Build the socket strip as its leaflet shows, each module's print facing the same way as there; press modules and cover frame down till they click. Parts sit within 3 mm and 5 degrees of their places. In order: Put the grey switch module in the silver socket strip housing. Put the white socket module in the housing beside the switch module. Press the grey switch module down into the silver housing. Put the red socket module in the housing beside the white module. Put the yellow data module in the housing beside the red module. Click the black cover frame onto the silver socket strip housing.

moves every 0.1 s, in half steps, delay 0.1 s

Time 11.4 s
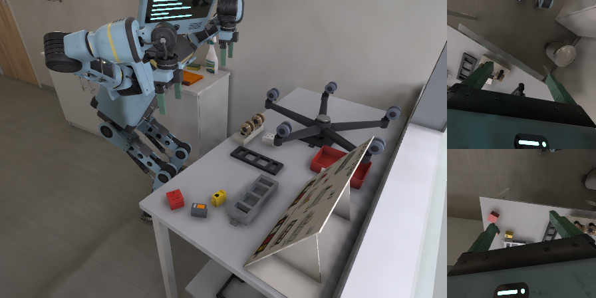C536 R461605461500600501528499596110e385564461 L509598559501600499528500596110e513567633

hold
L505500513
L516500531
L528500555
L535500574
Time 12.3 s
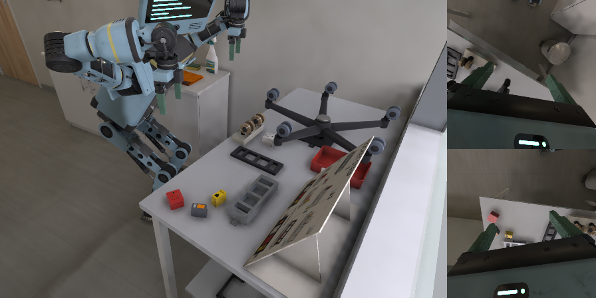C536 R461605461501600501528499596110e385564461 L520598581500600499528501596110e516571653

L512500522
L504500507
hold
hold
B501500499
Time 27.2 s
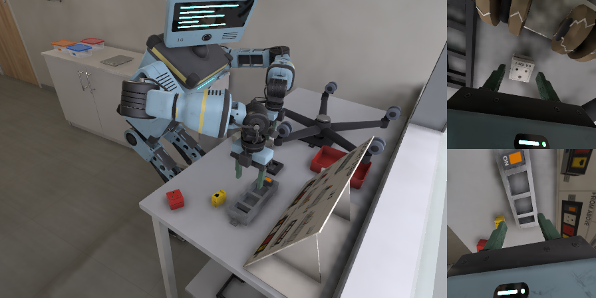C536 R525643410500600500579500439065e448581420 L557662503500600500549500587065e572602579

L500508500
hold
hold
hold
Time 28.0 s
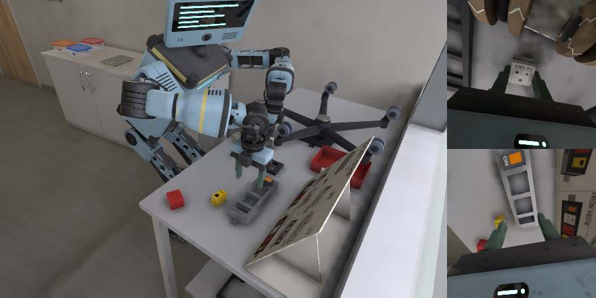C536 R525643410500600500579500439065e448581420 L557663503500600500549500587044e572603579

L500500500500500500490
L500500500500500500490
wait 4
L500470500e497474503
Re500506498 L502436501e495460503
L513408503500496500500e495452512
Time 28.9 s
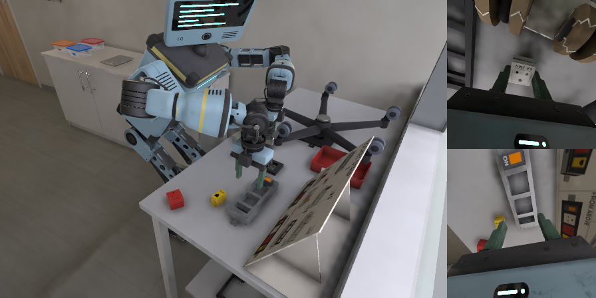C536 R525643410501600500579500439065e448581420 L557656503500600499549501587044e571598579

L526398512502492500500
L551396524500486500500
L573414537500482500500
L585420543500480500500
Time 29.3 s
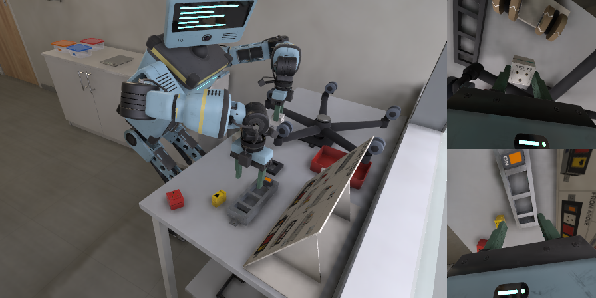C536 R525643410500600500579500439065e448582420 L568635508500600499540501591044e571589586

L585422543502480500500
L582426539502480500500
L575432535500482500500
L556448527500486500500
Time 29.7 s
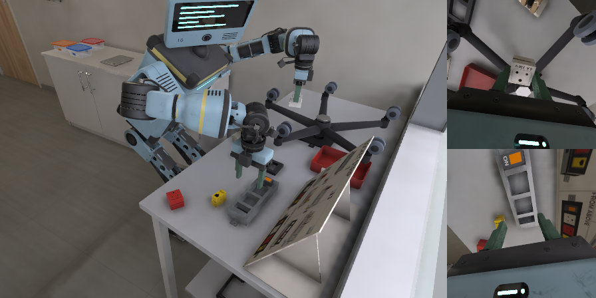C536 R525643410500600500579500439065e448582420 L585618517499600499526501596044e570583591

L535468518501490498500
L516486508501496498500
L505496503
hold
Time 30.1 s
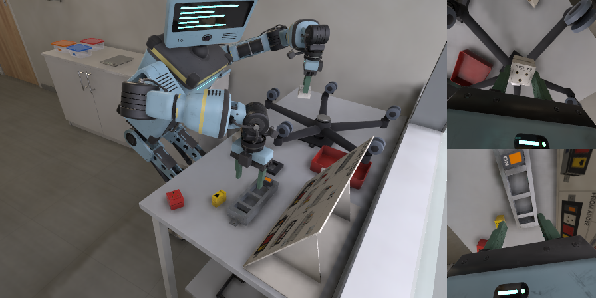C536 R525643410500600500579500439065e448582420 L590614520500600500522500597044e570581591

hold
B500499497
B500494489
B501488478
B501481466
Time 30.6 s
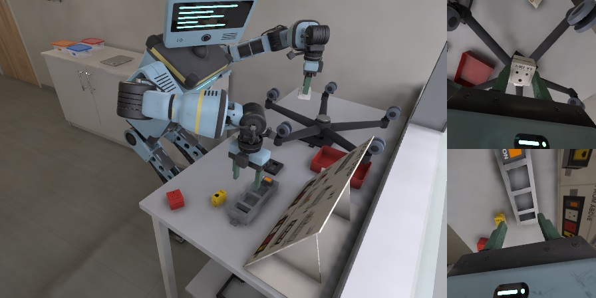C536 R519643406500600500577500436065e442582418 L588614513500600500526500597044e570581585

B501476456
B501472448
B500469442
B500467438
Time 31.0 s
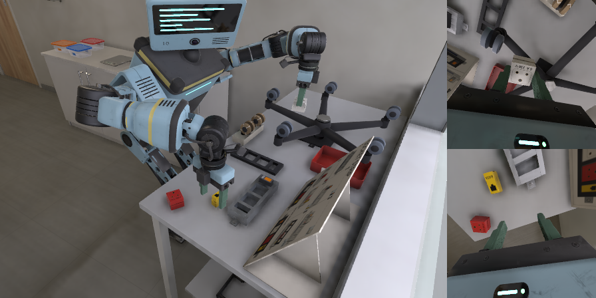C536 R488643386500600500566500425065e414582409 L573614481500600500540500592044e566581555

B500466436
B500466437
B501467440
B501470444
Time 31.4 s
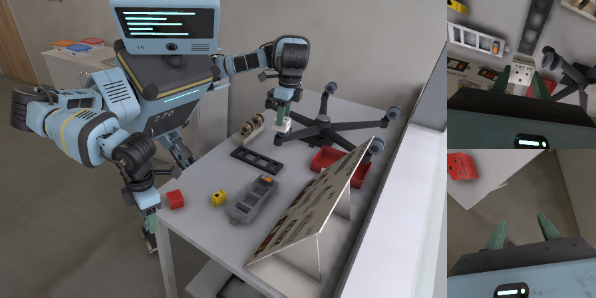C536 R446643368501600500551500414065e378582405 L547614445500600500557500582044e555581519

B500474452
B500479461
B501485471
B501491482
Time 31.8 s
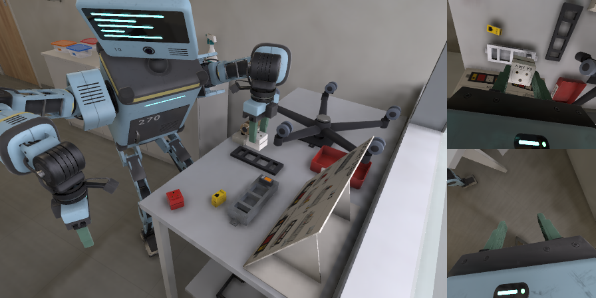C536 R415644360501600500539500408065e355582406 L526614423500600500568500574044e544581497

hold
L502500501
hold
hold
